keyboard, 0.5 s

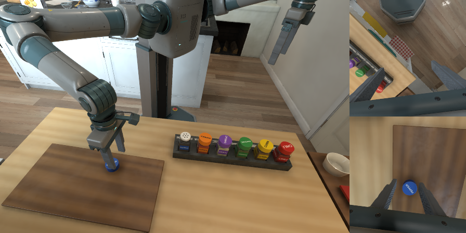R -174 527 348, 1 100 0, -23 0 -97, 60. L 423 274 669, 0 100 0, 65 0 76, 128. Base. Camera 593, 4 68 73, 100 -5 0

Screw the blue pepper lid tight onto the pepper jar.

R> a9 f3 s1 q4
